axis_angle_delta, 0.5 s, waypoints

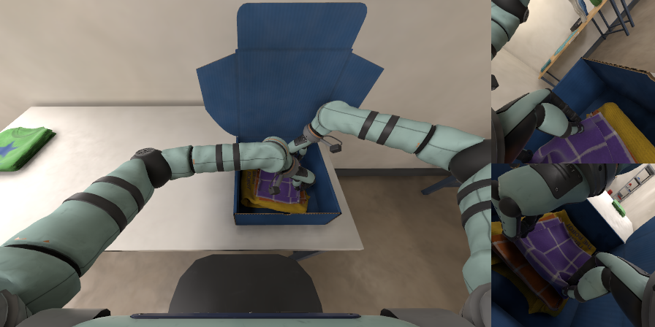R 494 -184 75, -1 -20 -98, 2 98 -20, 0, tips 13 31 105, 14 42 105, 5 38 53. L 377 -183 75, 0 -11 -99, 1 99 -11, 0, tips 11 -31 105, 14 -43 105, 5 -38 53. Base. Head 0 48. Camera 133 -2 566, 58 0 -82, 0 -100 0

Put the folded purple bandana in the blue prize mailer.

right position: 0.0 -1.3 -2.0; rotation: -0.85 -0.14 0.50 2.4; thumb: 0.3 2.6 -1.2; index: 0.6 -2.5 -1.4; middle: 0.0 0.0 0.0
left position: 0.0 -1.3 -2.0; rotation: -0.99 -0.11 -0.02 1.8; gripper: 0.1; thumb: 0.4 -2.6 -1.2; index: 0.5 2.5 -1.4; middle: 0.0 0.0 0.0
base: 0.0 0.0 0.0
